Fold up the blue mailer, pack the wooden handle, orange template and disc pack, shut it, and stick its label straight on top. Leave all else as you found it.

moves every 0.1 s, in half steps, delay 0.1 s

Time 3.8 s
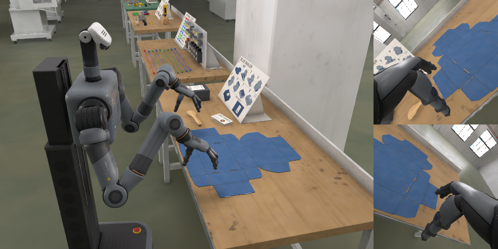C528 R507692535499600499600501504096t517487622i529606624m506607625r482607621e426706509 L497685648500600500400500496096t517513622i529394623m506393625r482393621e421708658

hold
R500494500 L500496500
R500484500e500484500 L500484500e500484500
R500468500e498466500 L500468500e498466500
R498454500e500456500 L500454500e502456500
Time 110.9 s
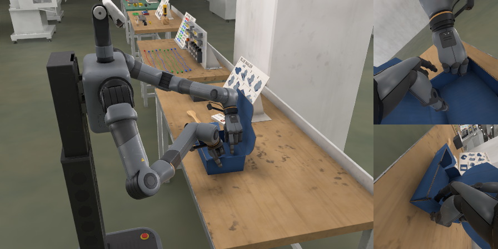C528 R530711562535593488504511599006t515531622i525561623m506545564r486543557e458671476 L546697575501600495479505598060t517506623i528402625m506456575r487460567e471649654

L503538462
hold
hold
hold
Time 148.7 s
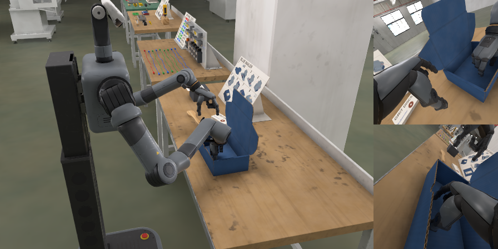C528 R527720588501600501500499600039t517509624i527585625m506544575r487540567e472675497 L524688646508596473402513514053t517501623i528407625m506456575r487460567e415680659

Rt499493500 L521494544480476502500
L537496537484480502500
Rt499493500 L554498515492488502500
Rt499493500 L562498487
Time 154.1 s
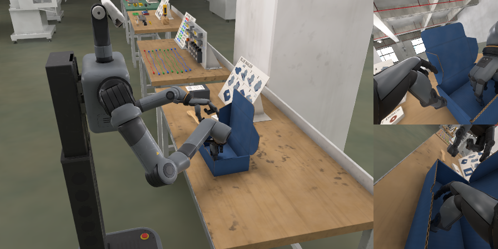C528 R527720588501600500500500600040t517508623i527585625m506544575r487540567e472675497 L524689630542582462411546501045t517496623i527412625m506456575r487460567e397685643

R492426496t501499500 L452500505520532502500t500492500i499506500m500500499r500500499
R488402492t500499500 L450502499522532502500t500499500i500503500m500500501r500500501
R488404486 L452504495522532500500t500493500i499506500m500500499r500500499
R496418482502502502500t499495500i500505500e508490488 L464506487520532502500t500502500i500498500m500500501r500500501
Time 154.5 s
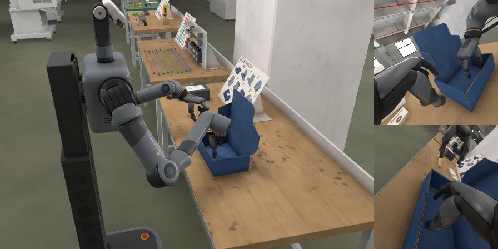C528 R526707587500600502501498600041t518507624i527585625m506544575r487540567e474673494 L514690632532589467413541526038t517490624i527416625m506456574r487460566e392678657

R509442472504516504500t499492499i501507500 L483508470520530504500i500498500
R517464464506528506500 L503508448520530506500
R523480459508534508500t500496500 L520506430518530508500t500502500
R525486455508534508500 L530508423520530510500e596506510
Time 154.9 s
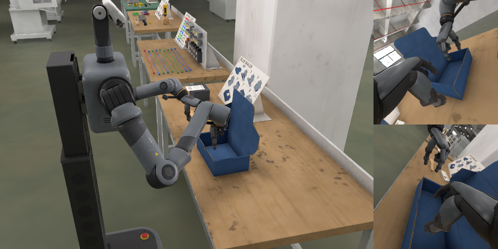C528 R527694582499600505512495599050t517501623i528592625m506544575r487540567e473672490 L509691626523594474421533551040t517492624i527415625m506456575r487460567e395674666

R527488455508534506500i500501500 L532510419520530510500e604506500
R527488457508534506500 L534508417520530510500e608502496
R525490457506534506500 L532508417520530510500
R525490457506534506500 L532510421518530508500
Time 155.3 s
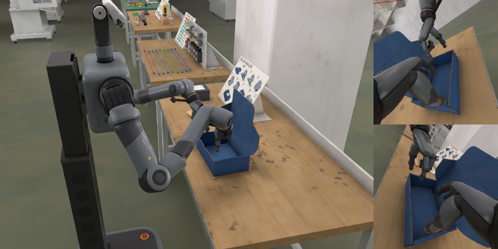C528 R532690572495599512537490592052t517499624i528593625m506544575r487540567e466674486 L516693609510598485433518572041t517493624i527415625m506456575r487460567e417675667

R527488455508536506500 L530520429518528508500
R527488451510534508500 L527536443516524506500
R531492445510532508500 L523562465508514504500
R535494437512532510500 L518582484
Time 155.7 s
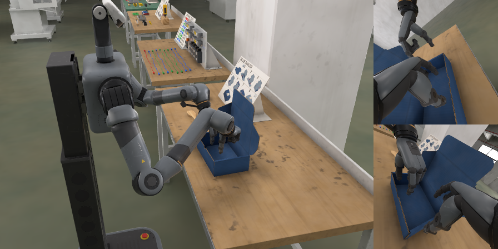C528 R538688562494598520561488579052t517499624i528593625m506544575r487540567e461675483 L522698594502600498449503586041t517493624i527415625m506456575r487460567e438673662

R540496429514530510500 L514592498
R542496425514530510500e484504498 L510588502
R544498421516530512500 L506576502
R546500425516528512500 L504552502
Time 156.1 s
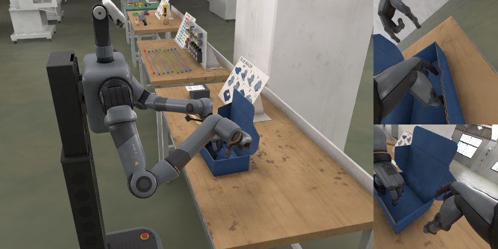C528 R547687547492595531578486561052t517499624i528593625m506544575r487540567e456675482 L525717592500600498450502587041t517493624i527415625m506456575r487460567e438675658

R553498439512526510500 L498532502
R561500465510520508500
R562502505 Lt500497501
R547502543500504500500 Lt500496501
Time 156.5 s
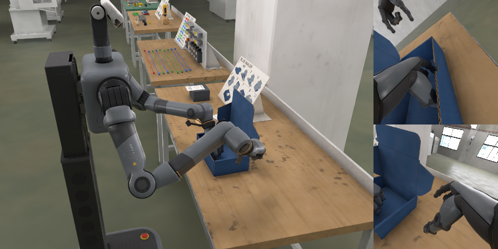C528 R557686535492590542589488544052t517499624i528593625m506544575r487540567e459675482 L526720591501600500450501587043t516496623i527415625m506456575r487460567e439675657

R518502572 Lt500495501
R496502578 Lt500496501i500502500m500500499r500500499
R495500548500500500500 Lt501493501i500506500m500500498r500500498
Lt500489500i499510499m500500497r500500497
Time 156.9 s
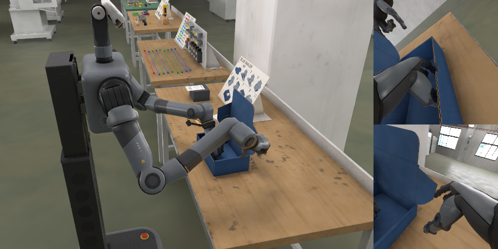C528 R562686547492590542590488542052t517499624i528593625m506544575r487540567e465675488 L526720591501600500450501587043t517495623i527415625m506456575r487460567e439675657

R504504502 Lt501485500i499514499m500500497r500500497
Lt500486500i499511499m500500497r500500497
R500502500 Lt501489500i500503500m500500497r500500497
R486502496500498500500 Lt500492500i500497500m500500497r500500497
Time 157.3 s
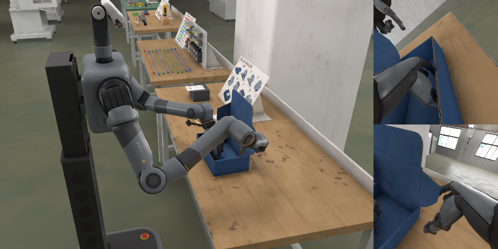C528 R561686549493590543590488542052t517499624i528593625m506544575r487540567e465676489 L526720592501600500450500587038t517494624i526424624m506456572r487460563e439675657

R470504491500496498500 Lt500494500i500494501m500500497r500500497
R456508491504496490500 Lt500495500i501493501m500500497r500499498
R448512497508494482500 Lt500496500m500500499r500499500
R446518509513496476500 Lt500497501i501492501m500500501r500500502
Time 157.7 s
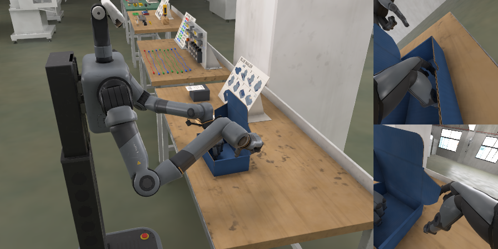C528 R555686547495590544589484544053t517499624i528594625m506544575r487540567e458677486 L526720592501600500450500587036t517493623i526425624m506456568r487459560e439675657

R451518523515496474500i500497501 Lm500500503
R459516537515496472500 Li501492501m500500503r500500503
R471514547511498470500i500497501 Lt500497500m500500503r500500502
R483512556511496470500i500497501e451514535 Li501493500r500500502
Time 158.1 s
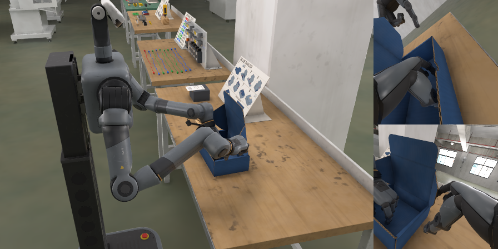C528 R544689551511585552582463543053t517499624i528594625m506544575r487540567e439681487 L526720591501600500450501587038t517494624i526423625m506456570r487459562e439675657

R497510562511494470500i500498500e473512533 Lm500500502
R517510564511494474500e501508524 Lr500500501
R531510561508494478500 Lr500500501
R543508553504492482500 Lm500500501
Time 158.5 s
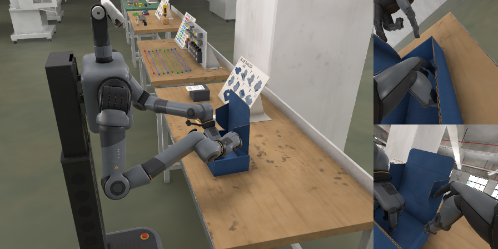C528 R543690563527576559571443541051t517499624i528590626m506544575r487540567e433684494 L526720592501600500450501587040t517494623i527420624m506456572r487459564e439675657

R547508545502492486500i500502500 L498530504
R549510535500492488500i500503500
R545512525500494490500
R538510517500496494500i500504499 Lr500500501
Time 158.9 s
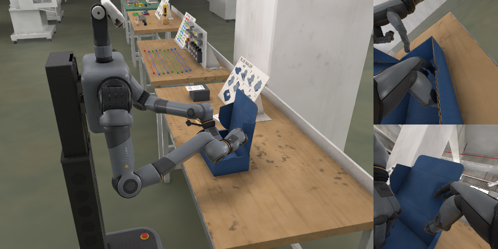C528 R552691573533571562561434544051t517499624i528590626m506544575r487540567e443684495 L526720592501600500450501587040t517494623i527420624m506456573r487459565e439675657

R526508511500498496500
R516506506i500504499
R512506504
R508506504500500502500
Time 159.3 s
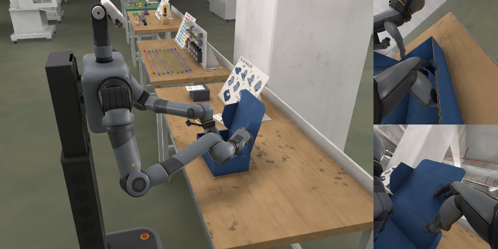C528 R557692575534569563557431545051t517499624i528591625m506544575r487540567e449683495 L526720592501600500450501587040t517494623i527420624m506456573r487459566e439675657

Ri501505500
R506504502
hold
hold
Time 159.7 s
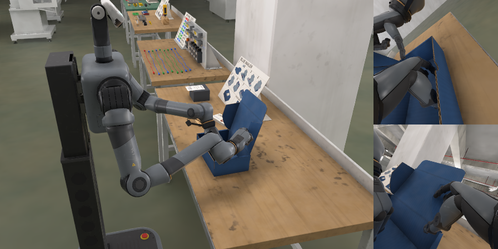C528 R557692576534569564557431544052t517499624i528593625m506544575r487540567e450683495 L526720592501600500450501587040t517494623i527420624m506456573r487459566e439675657

R472498479498504508500
R443492457498508518500i501504499
R443490439495512524500e424506496
R460490429491512530500i500501499e446500493
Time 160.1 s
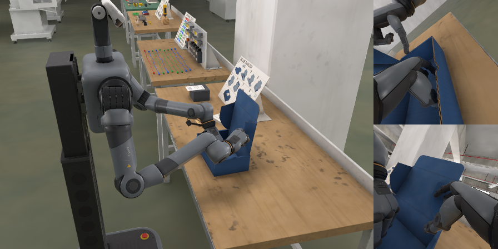C528 R550691571532572562562435543054t517499624i528595625m506544575r487540567e442683493 L526720592501600500450501587040t517494623i527420624m506456573r487459566e439675657

R482492424489508534500e481492476
R496492418489504532500i500498500e505484460 L498526504
R496494412491502524500i500497501e499480452 L500506500
R490498416496500514500 L502480498
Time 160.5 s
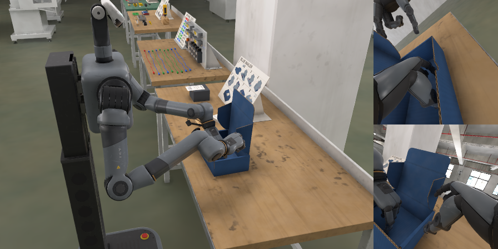C528 R544689555519581555577453543054t517499624i528596624m506544575r487540567e436682489 L526720592501600500450501587040t517494623i527419624m506456573r487459566e439675657

R489498448498500506500 L500450496
L494426498t500501500i500498500m500500502r500501501
R498498498 L488422502t500501500
L490424502e506492506
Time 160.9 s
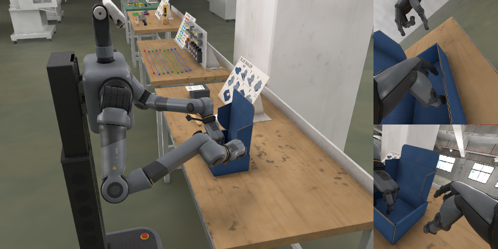C528 R542689543514583554580459543053t517499624i528593625m506544575r487540567e433679482 L526711591501600498450502587039t517492623i527416625m506456574r487459566e440674658

L492426500
L492430498
L496456500
hold
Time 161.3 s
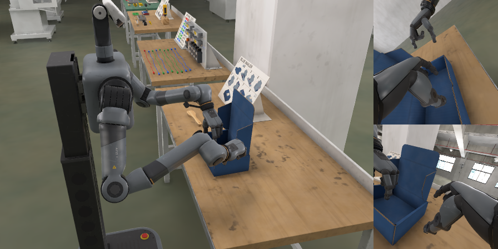C528 R542689543514583554580459543052t517499624i528593625m506544575r487540567e433679482 L524694591501600498450502587040t517492623i527415625m506456575r487460567e442672660

L500500502
hold
hold
hold
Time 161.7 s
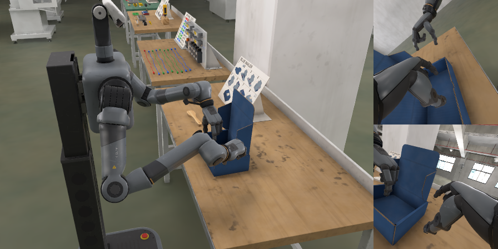C528 R542689543514583553580459543052t517499624i528593625m506544575r487540567e433679482 L524693591501600498450502587040t517492623i527415625m506456575r487460567e442671660

L498500500
L496500502
hold
L500500500
hold
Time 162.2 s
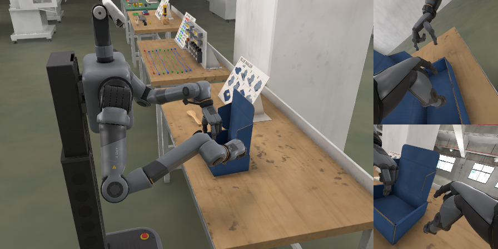C528 R542689543514583554580459543052t517499624i528593625m506544575r487540567e433679482 L523693591501600498450502587040t517492623i527415625m506456575r487460567e442671661

hold
Li500499500
Lt500505501i501494501
Lt500511501i501487501
Lt500517499i501486500
Lt500515498i501487498
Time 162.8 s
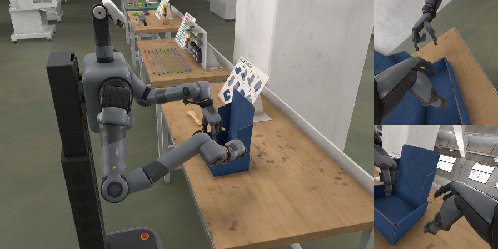C528 R542689543514583554580459543052t517499624i528593625m506544575r487540567e433679482 L523693591501600498450502587053t517500624i528405626m506456575r487460567e442671661

Lt500510498i501492498
hold
hold
hold
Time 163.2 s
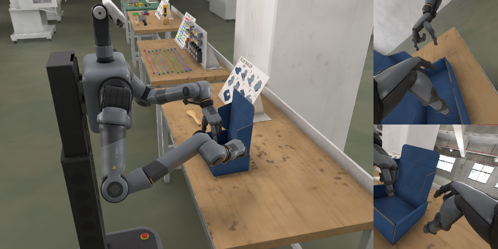C528 R542689543514583554580459543052t517499624i528593625m506544575r487540567e433679482 L523693591501600498450502587071t517513622i529395624m506456575r487460567e442671661

L493476538500486500500t500496501i499510501
L484452576500472500500t500490502i498515502
L480444592500468500500t500485501i499515498
L482444592500470500500t500485496i499512492
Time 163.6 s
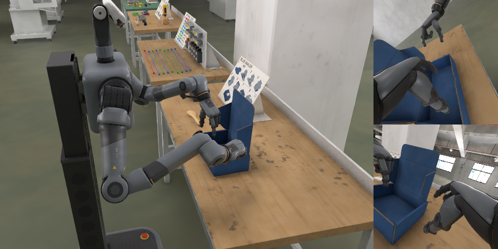C528 R542689543514583554580459543052t517499624i528593625m506544575r487540567e433679482 L521686602502600498439503579059t517506623i528406625m506456575r487460567e438671664

L484444590500468500500t500489493i499511486
L486446590502468500500t500489486i499510487e465492525
L488448588502468502500t500490487i500504493
L494450588500468502500t500496494i500502497
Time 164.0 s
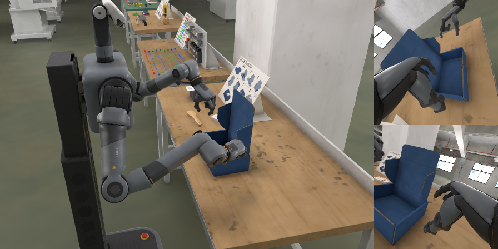C528 R542689543514583554580459543052t517499624i528593625m506544575r487540567e433679482 L518674622503600499422503563033t517489614i527422611m506456575r487460567e429669672

L508460586500468500500t500499499
L524470585500468500500t500498501i500504498m500500499r500500499
L544480579500470502500t500499498i500501500m500500499r500499500
L560490577502470502500t500497499i500502500
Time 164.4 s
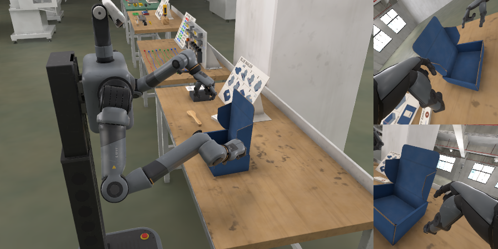C528 R542689543514583554580459543052t517499624i528593625m506544575r487540567e433679482 L521665640503600498409503542029t517485610i527424609m506456575r487460566e426666676

L570496578502468500500t500500498i500499500m500500501r500500501
L570500576500468498500t500500499i500499500m500500501
L554508573500468498500
L534518571502468498500
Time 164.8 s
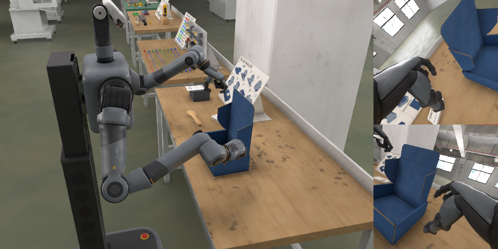C528 R542689543514583553580459543052t517499624i528593625m506544575r487540567e433679482 L535665657502600499402502520028t517484608i527424609m506456575r487460567e434662677

L508528568502468498500
L485538566500468498500
L461550563500468500500
L443558561502468500500
